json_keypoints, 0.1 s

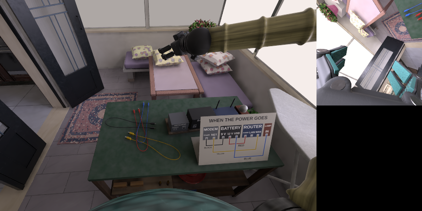R 783 -224 562, 89 12 -43, -28 90 -34, 112. Base. Head -12 45. Camera 130 -18 851, 69 -15 -71, -21 -98 0
{"arm": {"points": [675.8, -238.7, 613.1, 802.0, -283.2, 583.8, 764.5, -164.8, 539.3]}, "base": [0.0, 0.0, 0.000], "head": [-0.211, 0.786]}

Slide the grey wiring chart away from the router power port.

{"arm": {"points": [689.6, -271.5, 590.3, 808.2, -328.6, 552.7, 771.1, -215.6, 495.6]}}
